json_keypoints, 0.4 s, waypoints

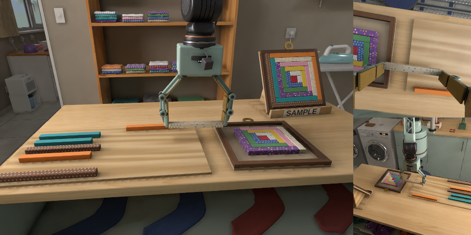R 754 227 63, 0 1 -100, 1 100 1, 168. Base. Camera 105 340 371, 91 -7 -40, -8 -100 0
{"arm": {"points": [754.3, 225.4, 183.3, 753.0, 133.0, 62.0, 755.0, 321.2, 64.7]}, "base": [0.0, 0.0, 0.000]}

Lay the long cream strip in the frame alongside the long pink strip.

{"arm": {"points": [792.9, 82.3, 179.7, 790.6, -6.8, 59.6, 795.2, 171.7, 59.8]}, "base": [0.0, 0.1, 0.000]}
